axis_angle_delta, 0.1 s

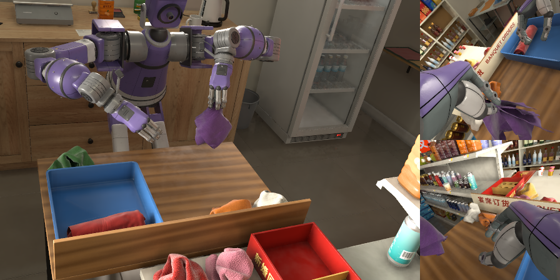R 577 -145 225, -23 68 -70, 95 32 1, 30, tips 15 24 124, 21 69 126, 4 69 126, -12 70 122. L 540 71 279, 4 6 -100, -88 47 -1, 0, tips 14 -39 124, 26 -47 125, 3 -50 127, -13 -47 121. Base. Camera 1686 -533 927, -75 40 -52, 38 91 16

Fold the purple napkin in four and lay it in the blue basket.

right position: -0.6 0.2 0.6; rotation: 0.57 0.13 -0.81 7.2; gripper: 3.1; index: 0.0 0.0 0.0; middle: 0.0 0.0 0.0; ring: 0.0 0.0 0.0
left position: 0.6 1.2 2.2; rotation: -0.35 0.13 0.93 9.0; thumb: 0.3 -2.1 -0.9; index: -0.6 1.1 -0.5; middle: 0.2 0.9 -0.5; ring: 0.0 0.0 0.0
base: 0.0 0.0 0.0
